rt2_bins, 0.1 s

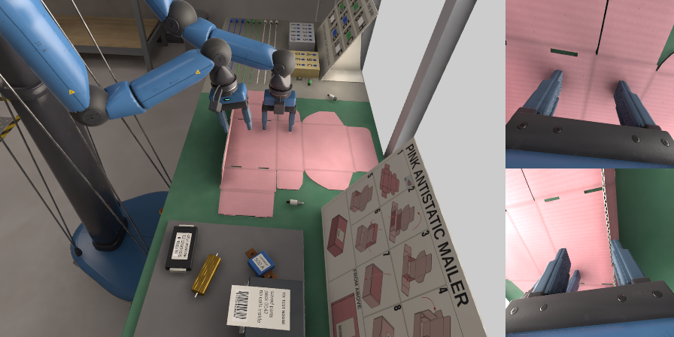R 471 -42 99, 22 0 -98, -98 -1 -22, 59. L 588 74 15, 0 -1 -100, 100 0 0, 74. Base. Camera 569 -814 731, -5 69 -72, 100 8 1

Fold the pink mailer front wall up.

0 140 128 118 128 130 128 92 128 128 128 128 128 128 49 128 128 128
